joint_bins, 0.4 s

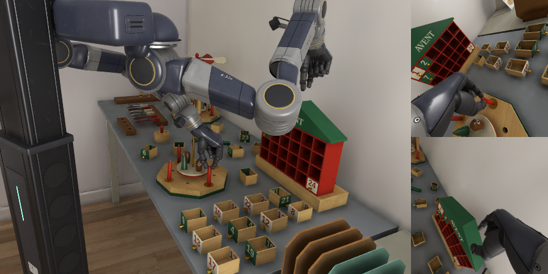R joints 75 82 -49 87 75 -92 3, 483 -451 372, 0 0 -100, 100 0 0, 22, tips 15 21 124, 15 73 126, 7 43 74, -10 40 66, -21 39 59. L joints -14 75 -102 88 43 -55 58, 313 -230 101, -1 0 -100, -50 87 0, 0, tips 15 -36 125, 16 -57 126, 6 -44 74, -10 -40 66, -21 -39 59. Torso joints 580. Base. Camera -473 -745 568, 77 52 -37, 57 -82 4

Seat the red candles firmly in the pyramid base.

128 128 128 127 128 128 128 60 128 128 128 128 128 128 128 128 128 128 128 128 128 128 128 128 126 124 126 125 132 131 0 130 109 119 131 146 117 128 128 124 128 128 124 128 127 125 128 128 128 128
